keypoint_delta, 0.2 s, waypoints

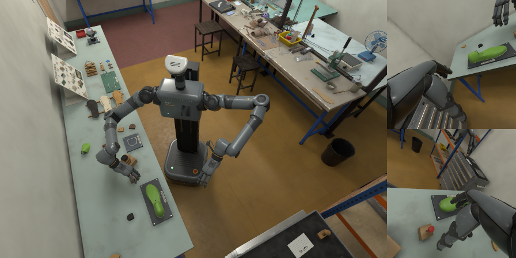R -396 1218 533, -2 100 -1, 94 2 -35, 96, tips 17 -11 123, 29 103 124, 6 104 125, -18 104 121. L 71 1154 495, -10 98 -14, 56 17 81, 96, tips 17 13 122, 29 -106 123, 6 -107 125, -18 -107 121. Base. Camera 2168, 0 81 59, 100 0 0

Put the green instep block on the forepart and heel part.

R456501528515500529486500474t500500500i500501500m500501500r500500500 L500500500500500500500500500 B500500500
